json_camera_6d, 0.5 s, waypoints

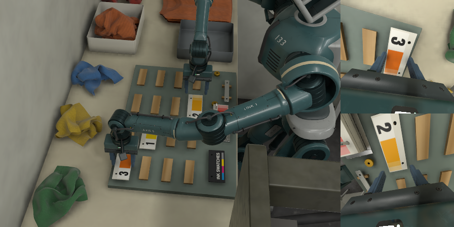R 104 -92 1843, -1 69 73, -100 -7 5, 66. L -165 170 1615, -2 70 72, -100 -8 4, 57. Base. Camera 1334, 2 -69 -72
{"right": {"position": [0.104, -0.092, 1.843], "rotation": [-0.079, 0.724, -0.685, -0.997, -0.066, 0.045], "gripper": 0.066}, "left": {"position": [-0.165, 0.170, 1.615], "rotation": [-0.085, 0.711, -0.698, -0.996, -0.076, 0.044], "gripper": 0.057}, "base": [0.000, 0.000, 0.000]}

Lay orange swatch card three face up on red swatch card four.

{"right": {"position": [0.104, -0.092, 1.843], "rotation": [-0.079, 0.724, -0.685, -0.997, -0.066, 0.045], "gripper": 0.066}, "left": {"position": [-0.009, 0.074, 1.639], "rotation": [-0.094, 0.712, -0.696, -0.995, -0.082, 0.051], "gripper": 0.052}, "base": [0.000, 0.000, 0.000]}
